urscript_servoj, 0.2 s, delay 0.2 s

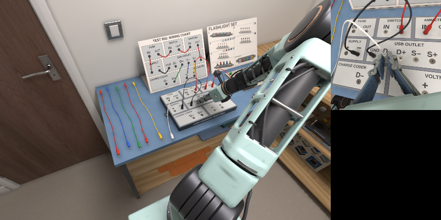R joints 72 44 24 106 -140 -30 71, 474 -320 70, 55 22 -81, 34 -94 -2, 10. Torso joints 370. Base. Camera -10 104 684, 61 -27 -75, -41 -91 0
servoj([1.2522, 0.7715, 0.4244, 1.8521, -2.4414, -0.5181, 1.2306])
rq_move(236)
set_torso([0.370])
set_base([0.000, 0.000, 0.0000])

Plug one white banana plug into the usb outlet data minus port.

servoj([1.2304, 0.8036, 0.4032, 1.8385, -2.4456, -0.5022, 1.2263])
rq_move(255)
set_base([0.000, 0.000, -0.0001])
